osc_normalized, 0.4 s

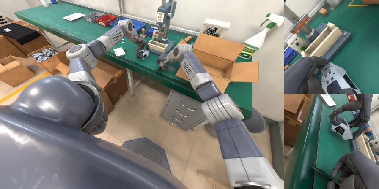R 624 211 11, 18 -3 -98, 40 92 4, 0, tips 18 38 107, 18 59 108, 6 43 74, -10 40 66, -21 39 60. L 664 406 39, 0 0 -100, -96 27 0, 96, tips 15 8 123, 22 -116 119, 3 -108 124, -12 -65 121, -29 -73 110. Camera 94 40 480, 46 30 -83, 54 -84 0

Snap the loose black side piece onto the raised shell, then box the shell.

[0.000, 0.000, 0.000, 0.000, 0.000, 0.000, 0.69, -0.007, -0.078, 0.009, -0.011, 0.077, 0.002, 0.002, 0.009, 0.000, 0.008, 0.000, -0.006, -0.002, 0.000, -0.008, 0.000, 0.000, 0.000, 0.000, 0.000, 0.000, -0.88, 0.000, 0.000, 0.000, 0.000, 0.000, 0.000, 0.000, 0.000, 0.000, 0.000, 0.000, 0.000, 0.000, 0.000, 0.000]
